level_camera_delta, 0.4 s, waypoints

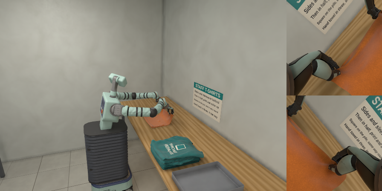R 289 862 1961, 6 100 3, 93 -7 37, 0, tips 13 36 103, 18 49 105, 4 47 104. L 233 862 2153, 7 100 1, -98 7 -21, 1, tips 13 -33 103, 18 -47 105, 3 -47 104. Base. Camera 960, 0 31 95, 100 1 0

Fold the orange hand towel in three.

R462471488500500500500t502517492i498487495m500495498 L461471488500500500499t503481491i499513495m501506497 B500500500
